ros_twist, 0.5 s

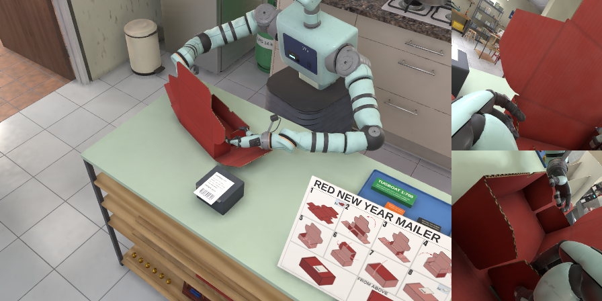R 623 -117 48, 27 -3 -96, 10 100 0, 1, tips 13 37 101, 18 51 105, 3 50 105. L 594 116 81, 3 -97 -22, -100 -4 3, 38, tips 16 -5 97, 13 -75 98, 5 -37 63. Base. Camera 1315 942 1102, -45 -54 -71, -77 63 1

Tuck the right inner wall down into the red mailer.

right_twist: {linear: {x: 0.000, y: 0.000, z: 0.000}, angular: {x: 0.00, y: 0.00, z: 0.00}}
right_gripper: {position: 0.029}
right_thumb: {thumb_x: -0.001, thumb_y: -0.036, thumb_z: 0.007}
right_index: {index_x: 0.000, index_y: 0.018, index_z: 0.000}
right_middle: {middle_x: 0.000, middle_y: 0.018, middle_z: 0.000}
left_twist: {linear: {x: 0.000, y: 0.000, z: 0.000}, angular: {x: 0.00, y: 0.00, z: 0.00}}
left_gripper: {position: 0.049}
left_thumb: {thumb_x: -0.007, thumb_y: 0.006, thumb_z: -0.003}
left_index: {index_x: 0.000, index_y: 0.000, index_z: 0.000}
left_middle: {middle_x: 0.000, middle_y: 0.000, middle_z: 0.000}
cmd_vel: {linear: {x: 0.000, y: 0.000}, angular: {z: 0.000}}
